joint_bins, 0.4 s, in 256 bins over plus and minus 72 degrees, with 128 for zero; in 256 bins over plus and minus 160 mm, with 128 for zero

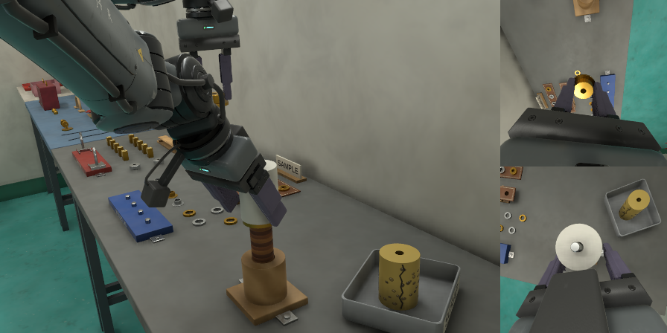R joints -5 30 -65 98 20 -43 27, 290 -63 158, 48 22 -85, 42 -91 0, 72. L joints -4 17 -42 112 54 -103 67, 321 143 281, 0 0 -100, -97 23 0, 34. Torso joints 756. Base. Camera 67 -605 417, 36 87 -33, 91 -41 -7

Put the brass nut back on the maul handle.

124 123 121 107 151 172 126 196 134 123 115 121 126 130 141 66 128 128 128 128
